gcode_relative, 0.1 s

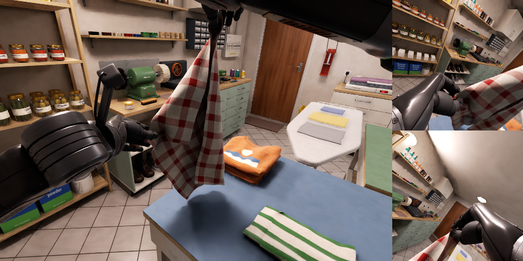R 553 -228 1386, 70 -39 -60, 52 -29 80, 0, tips 16 38 125, 22 51 126, 3 49 126, -13 47 122, -28 49 109. L 537 -78 1143, 36 -80 -48, -91 -41 0, 0, tips 16 -43 122, 21 -58 125, 4 -58 124, -12 -54 122, -28 -56 110. Base. Head -20 20. Camera 135 -33 1347, 84 -32 -43, -34 -94 4

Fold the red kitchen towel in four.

T1 G91 G1 X0.1 Y-0.5 Z-1.7 A0.1 B0.2 C1.2 S0.0
T2 G91 G1 X0.6 Y4.4 Z3.4 A0.1 B-0.1 C-0.9 S0.0
